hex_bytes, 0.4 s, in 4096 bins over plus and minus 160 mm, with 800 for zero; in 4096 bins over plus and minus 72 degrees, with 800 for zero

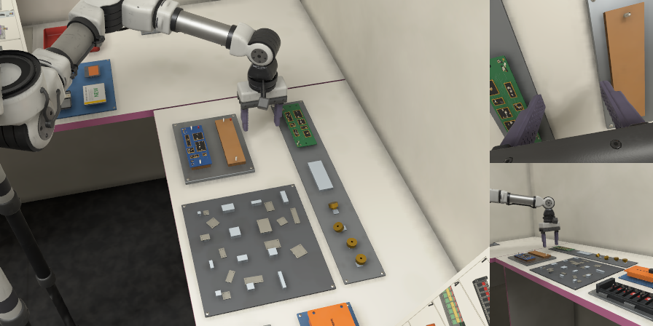R 36 963 1048, -1 100 -1, -97 -1 -24, 70. Base. Camera 1018, 0 73 69, 100 0 0

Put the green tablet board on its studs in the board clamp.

7AF4038138047FC7FF5D6800800800
